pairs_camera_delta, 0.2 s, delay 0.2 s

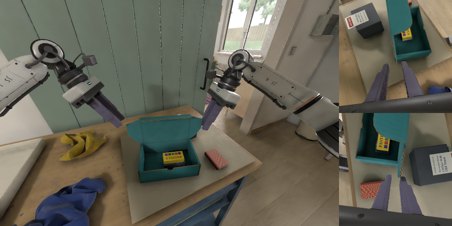R 146 50 505, -32 83 45, -12 -50 86, 20. L -187 28 448, 52 70 49, 12 51 -85, 30. Base. Camera 451, 0 -86 -51

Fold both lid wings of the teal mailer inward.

R: position x=-33 y=-3 z=+6 rotation rx=-0.1 ry=-2.9 rz=-1.7 | L: position x=-30 y=+6 z=-10 rotation rx=-0.1 ry=-3.1 rz=-1.8 | base forward=+0 left=+0 turn_left=-3.8
